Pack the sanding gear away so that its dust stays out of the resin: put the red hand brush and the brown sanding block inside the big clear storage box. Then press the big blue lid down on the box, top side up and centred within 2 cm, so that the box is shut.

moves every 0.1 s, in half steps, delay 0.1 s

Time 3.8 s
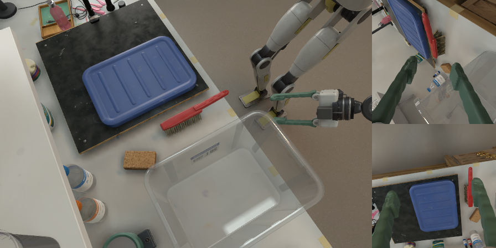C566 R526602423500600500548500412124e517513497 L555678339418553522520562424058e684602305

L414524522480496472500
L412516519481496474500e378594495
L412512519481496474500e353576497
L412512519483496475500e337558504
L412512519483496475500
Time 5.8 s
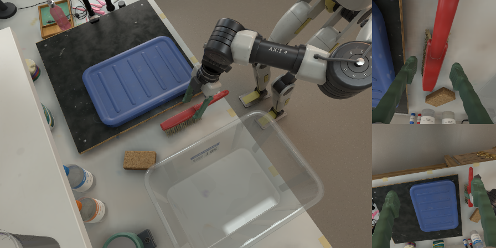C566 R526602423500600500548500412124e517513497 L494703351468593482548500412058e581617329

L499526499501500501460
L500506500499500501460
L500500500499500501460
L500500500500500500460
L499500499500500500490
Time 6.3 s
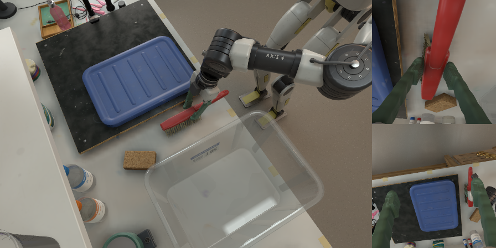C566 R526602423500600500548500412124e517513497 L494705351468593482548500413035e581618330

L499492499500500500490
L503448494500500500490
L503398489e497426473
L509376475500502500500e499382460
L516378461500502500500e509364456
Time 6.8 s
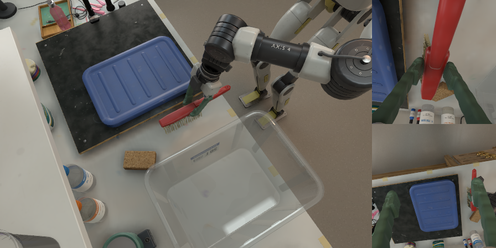C566 R526602423500600500548500412124e517513497 L495688348467593482548500412035e581604325

L520384451500502500500e524364458
L522384447500502500500e530374467
L522384447500502500500e538382473
L522388447500504500500e539394480
L519384444e546410482
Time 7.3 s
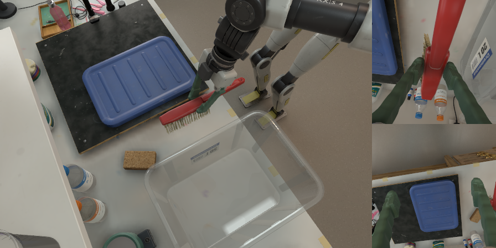C566 R526602423500600500548500412124e517513497 L501654333466593483545500411035e590572316

L523392440500502500500e549418485
L521402426499504501500e554432485
L522428412e553450484
L521468396500504500500e547472483
L514494394499504501500e540492482
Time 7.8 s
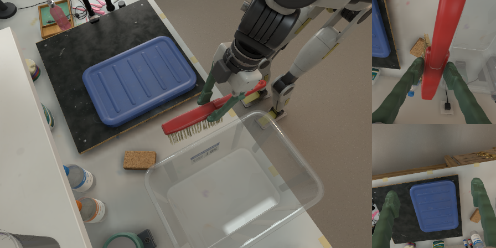C566 R526602423500600500548500412124e517512497 L507636309466593485541500409035e604556311

L511514432e520510487
L502500476e510504493
L500498500e499498501
hold
hold
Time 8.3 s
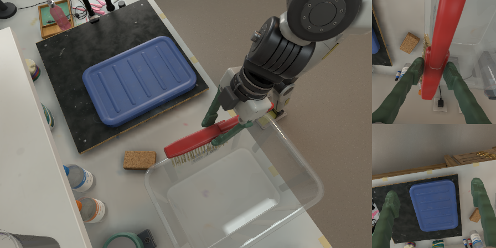C566 R526602423500600500548500412124e517513497 L508637304465592484541500409035e607557310

hold
hold
L504536463500502500500
L507572431500504500500
L507600431501504501500
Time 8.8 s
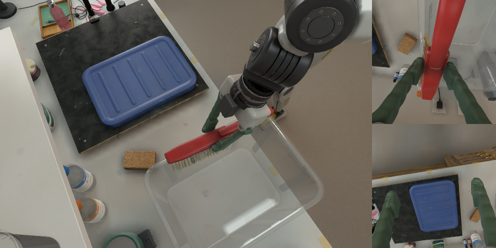C566 R526602423500600500548500412124e517513497 L509645297466593485540500408035e607562308

L503612448e501554486
L501622472500502500500
L499620493
L500622500499500499500
L499624499e479566506
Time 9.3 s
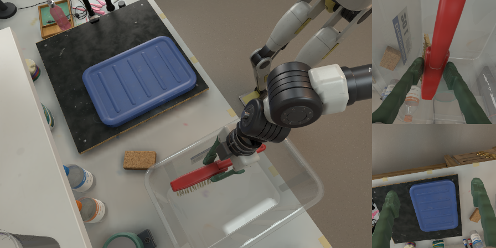C566 R526602423500600500548500412124e517513497 L509677289466593486538500408035e604579306

L499626499e478568509
L500618500e480568511
L500588503e485552511
L500550503e490532507
L500520503
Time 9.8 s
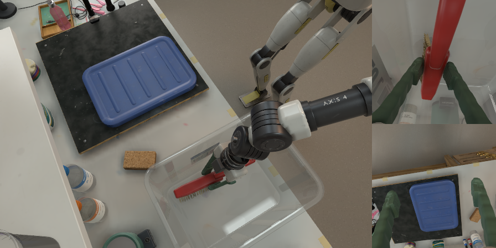C566 R526602423500600500548500412124e517513497 L509704289466593486538500408035e599594309

L501506501
hold
hold
L500502500500502500519
hold
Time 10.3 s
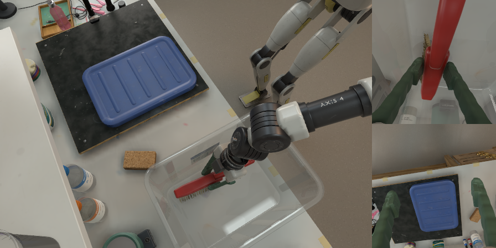C566 R526602423500600500548500412124e517513497 L509705289466593486538500407038e599594309

L500502500500500500500
hold
hold
hold
L501472499
L501420499
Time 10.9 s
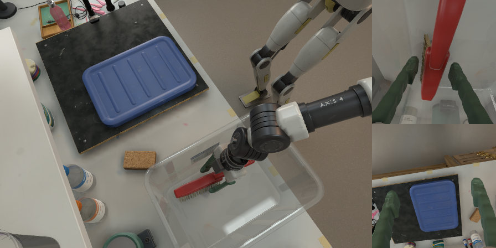C566 R526602423500600500548500412124e517513497 L509704289466593486538500407054e600593309

L501382501e522428485
L506374503e525424488
L507374505e523428492
L507374502e521430497
L504376504e515434502
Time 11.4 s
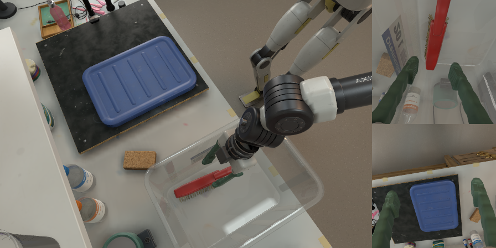C566 R526602423500600500548500412124e517513497 L510673290465593486538500407054e607574306

L495378510e504436510
L469396523499494501500e478448520
L431430540493480507500e441466536
L403470552490472510500e412488552
L389502554488472511500e397504565
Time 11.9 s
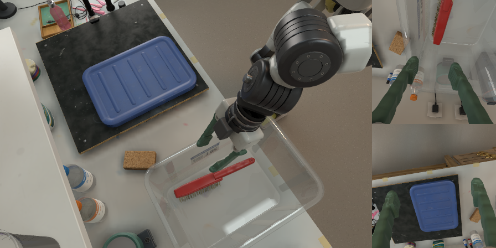C566 R526602423500600500548500412124e517513497 L498646297464590478549498413054e597563313

L389524554490472512500
L390532552488470514500
L398544549488474514540
L406562546487484515540
L422584534487504512540e448562556
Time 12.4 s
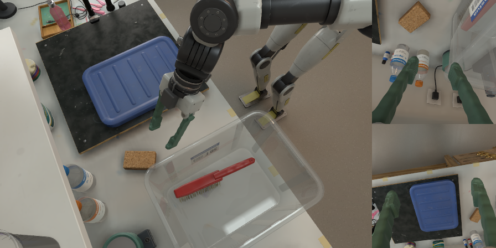C566 R526602423500600500548500412124e517512497 L472655310462584462567497426054e570574336

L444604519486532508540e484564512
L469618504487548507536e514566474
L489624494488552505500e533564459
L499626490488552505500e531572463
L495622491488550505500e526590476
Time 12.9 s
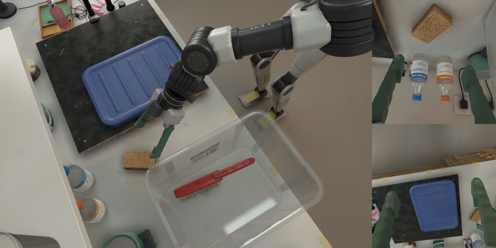C566 R526602423500600500548500412124e517513497 L461685313446577468540490409102e570592334

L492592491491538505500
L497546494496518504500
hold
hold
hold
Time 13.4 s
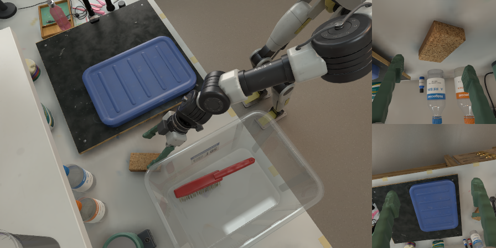C566 R526602423500600500548500412124e517513497 L459700312438574476521486403102e573602333

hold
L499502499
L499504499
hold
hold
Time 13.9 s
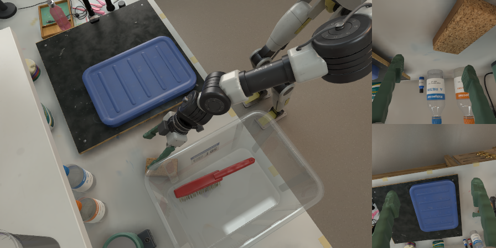C566 R526602423500600500548500412124e517513497 L459700312437574476521486403102e573602333

hold
hold
L512500483495492494481
L525502468491484487500
L521506470491484487500
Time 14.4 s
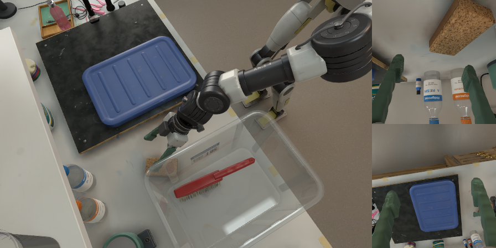C566 R526602423500600500548500412124e517513497 L463700308444577469527481405095e572602334

L511516476493488490500
L501540480
L494564479497498497500
L492564483
L493546490499500501500
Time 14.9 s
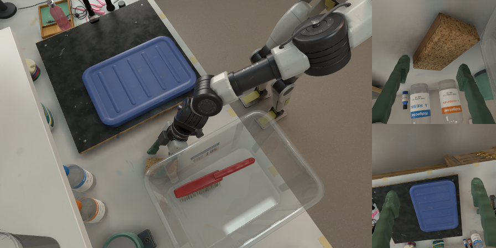C566 R526602423500600500548500412124e517513497 L462713303448578465529478407083e567614347

L496522493
L500500497500500500500
hold
hold
hold
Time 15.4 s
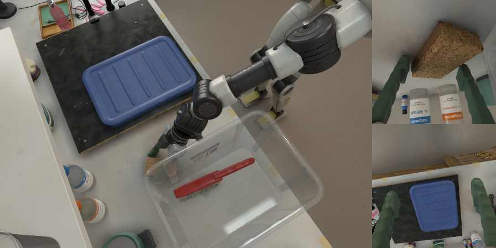C566 R526602423500600500548500412124e517513497 L462713303448578465529478407083e566616349

hold
L499500514506500503500
L498502527513500505500
L499504531515500505500
L497508532514500503500
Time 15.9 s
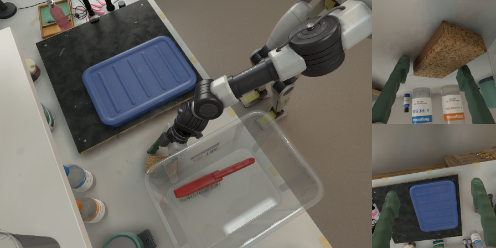C566 R526602423500600500548500412124e517513497 L462713307446579471530486406083e568615345

L499506520510500502500
hold
hold
L500500500500500500460
L501500499500500500460
L500500500500500500460
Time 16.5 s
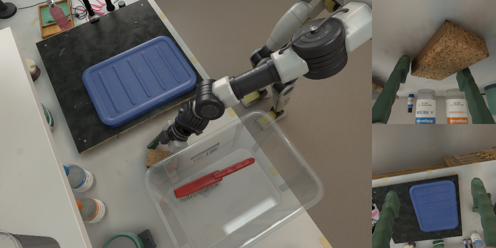C566 R526602423500600500548500412124e517513497 L462714310445580474530490405080e569615344

L499500499500500500460
L500502500500500500460
L500500500500500500490
L500500500500500500490
L500500500500500500490
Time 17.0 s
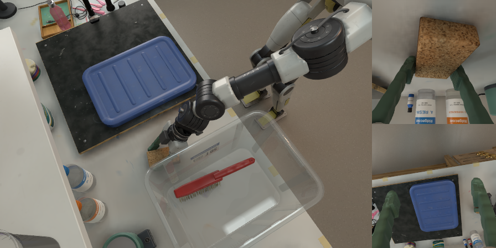C566 R526602423500600500548500412124e517513497 L462714310445580474530490405062e569615344

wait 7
L501500499
hold
hold
hold
L501454501
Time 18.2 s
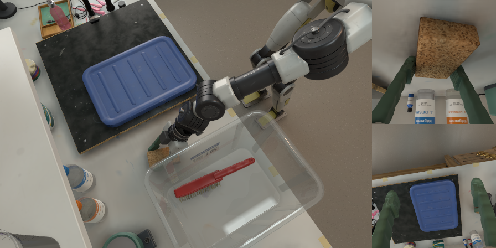C566 R526602423500600500548500412124e517513497 L462714310445580474530490405062e569615343

L501406501499498501500
L501376499499496501500
L506374503500492500500
L504370502499488501500
L504370502497488500500
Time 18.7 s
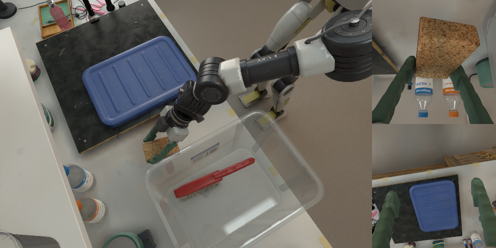C566 R526602423500600500548500412124e517513497 L463684310445578470536489407062e574594329

L509372497497488500500e508420488
L513372491497486500500e509420492
L528378480499486501500e522426482
L544388465499488501500e538432470
L563410444499490501500
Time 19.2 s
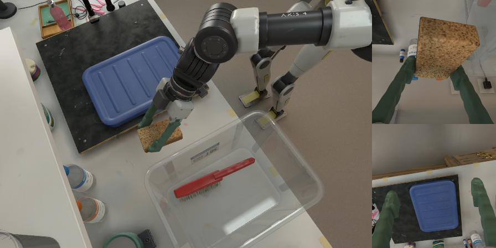C566 R526602423500600500548500412124e517513497 L469651306448576462546487412062e580574324

L581440428500492500500
L585478418500494500500
L585512415500494500500e580504445
L559522440e557504464
L524510475
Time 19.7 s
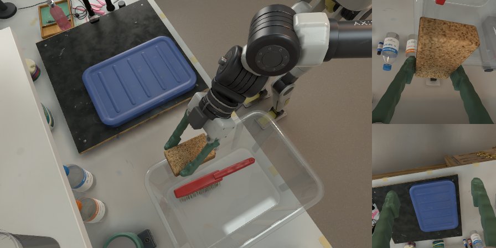C566 R526602423500600500548500412124e517513497 L490646286450576459551488415062e600571310

hold
L497500503
hold
hold
L522542474501498499500
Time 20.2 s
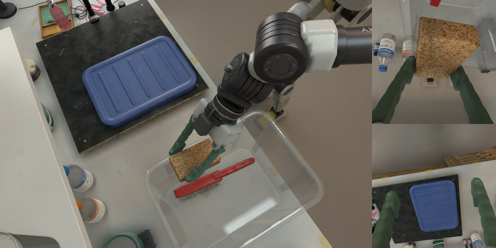C566 R526602423500600500548500412124e517513497 L490647286450576459551487415062e600571310

L541586451
L543610446503498500500e535556476
L534612452e522552485
L531614457
L530616459501498499500
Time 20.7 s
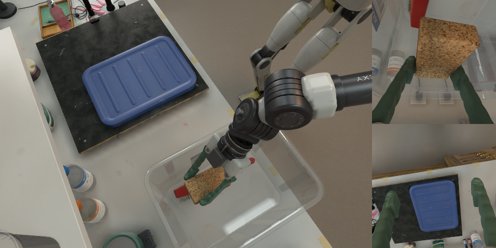C566 R526602423500600500548500412124e517513497 L500674274452578459552488416062e607585305

L530616459e503564500
L528616460500498500500e501560504
L528618463e497566508
L524614467e492568515
L513584482e490554515
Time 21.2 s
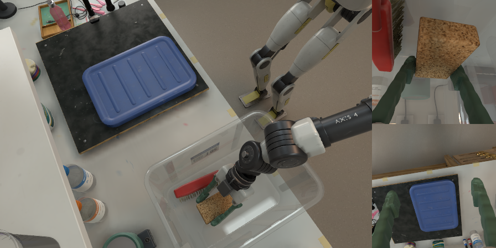C566 R526602423500600500548500412124e517513497 L508709262453578459554488416062e606603307

L503550494e490534512
L500522500
hold
hold
hold
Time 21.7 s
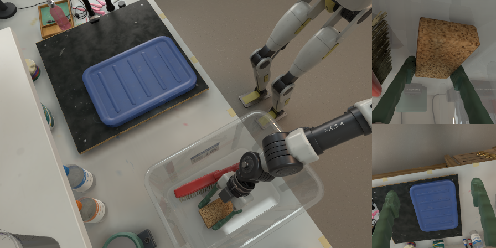C566 R526602423500600500548500412124e517513497 L508713262453578459554488416061e605607309

L499502501501500499520
hold
L500500500
hold
hold
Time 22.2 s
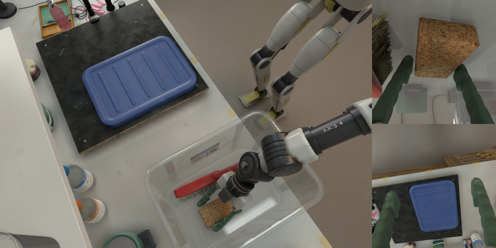C566 R526602423500600500548500412124e517513497 L508713262453579459554489416082e604607309

hold
L498472504
L494422511
L491384517e522426477
L491376522501500501500e522424480
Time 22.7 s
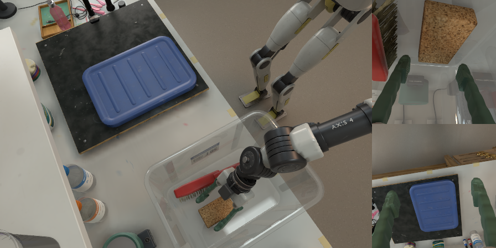C566 R526602423500600500548500412124e517513497 L507695265453578459554489416082e608598305

L486380532e513428488
L480384540
L477386546503500500500
L477388549
L475388550501500501500e488440508
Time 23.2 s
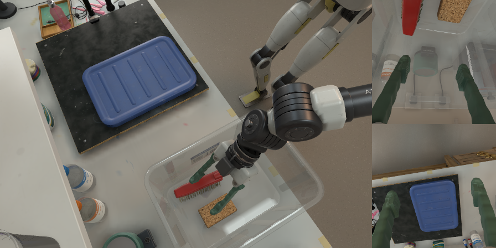C566 R526602423500600500548500412124e517513497 L502667275452578460554491416082e610582304

L474388554501500501500e484438512
L472402567504502502500e475448517
L466424584508502503500e472464517
L459460600514504506500e475480515
L460502610519506509500e477506510
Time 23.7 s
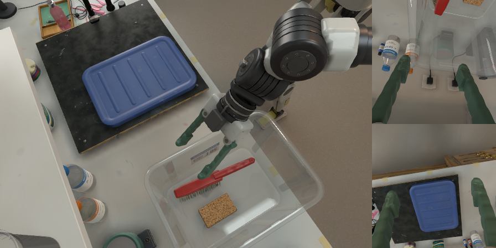C566 R526602423500600500548500412124e517513497 L494645296448578466552498415082e605570307

L460528613521508514500e483524505
L467552612521508511500e481540504
L462546612521508514500e476538509
L462550612521508514500e474544510
L465550612521508514500e477548510
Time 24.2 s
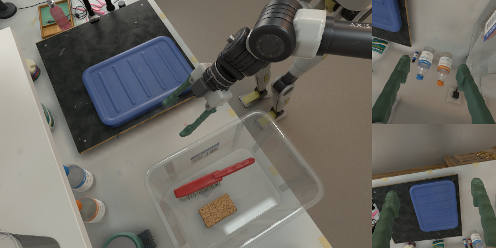C566 R526602423500600500548500412124e517513497 L482657330436576486545522413082e598579310

L465548612521508514500e478550512
L466550611521508514500e474554516
L466554611522508512500e475560517
L468552609521508514460e472560523
L466550608518504513460
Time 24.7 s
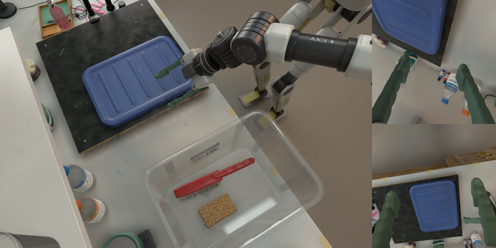C566 R526602423500600500548500412124e517513497 L473669357428570503536541416082e590594315

L469554608514502512460
L469556608514500512460e463564545
L471556606514500512460e464562550
L472558605514500512460e468568554
L472564602515500513467e472574558
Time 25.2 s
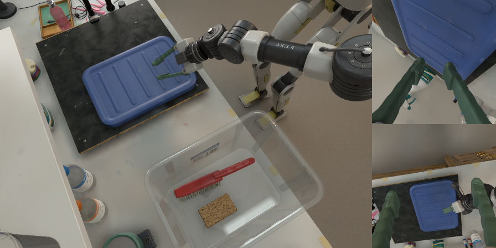C566 R526602423500600500548500412124e517513497 L464686390421560513531557424011e580611328

L474568598518500516500e479578563
L482556571515500513500
L492526532
hold
hold
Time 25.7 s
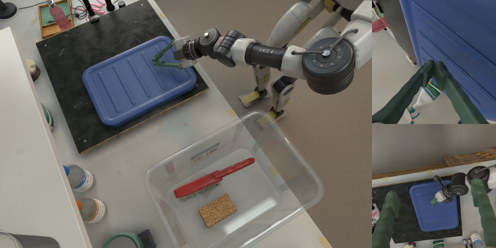C566 R526602423500600500548500412124e517513497 L461695402417553518526565429000e577624338

L501502499
hold
L500504500
L501516499
L501532499
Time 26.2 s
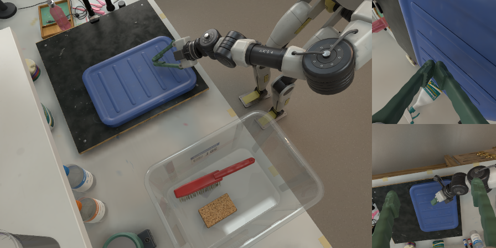C566 R526602423500600500548500412124e517513497 L461698402417553518526565429000e577625338

L500538500
L504536502e500516511
L522520512e506508500
L546516523e513510491
L558516531e517512487
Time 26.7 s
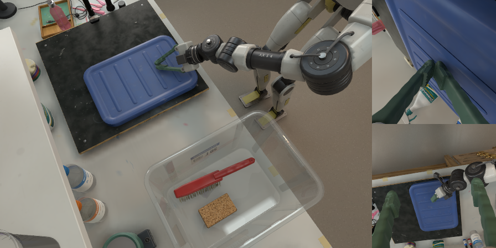C566 R526602423500600500548500412124e517513497 L465702404416552518526566429000e579628339

L560516532e517512487
L558516531e517512489
L558508531500502497540e517510489
L551472526504502502540e518496478
L539428518512500508540e521486467
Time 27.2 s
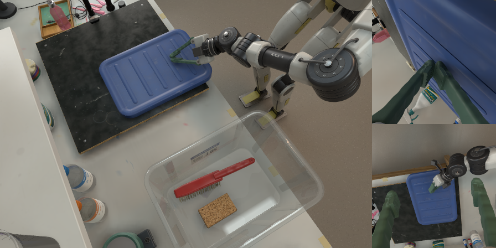C566 R526602423500600500548500412124e517513497 L480700412416551519525567430006e583630335

L529406517526496519540e531496466
L529416517539496530534e542524478
L535434517544494533500e548552493
L539448518543492534500e549572515
L544478521537482531500e546600550
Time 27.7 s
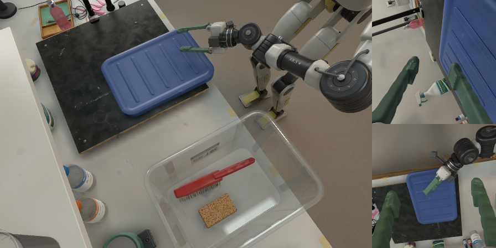C566 R526602423500600500548500412124e517513497 L490679417405519526507591460052e594638331

L550508525532470525500e543620588
L553538527528462518500e545628622
L554556526524456514500e548620646
L556566528521456511500e552604656
L553568527519458509500e552582659
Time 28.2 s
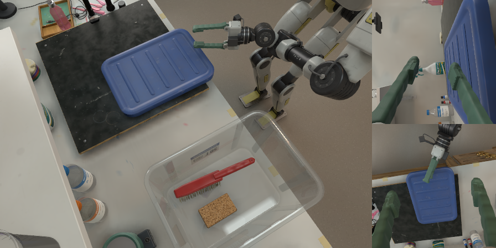C566 R526602423500600500548500412124e517513497 L502689424400504498504598482052e606667361

L547566524518460508500e559566661
L540560520518460508500e570550664
L535566517520462506500e573532670
L525548512514470506500e552512635
L514526506507486502500e523502569
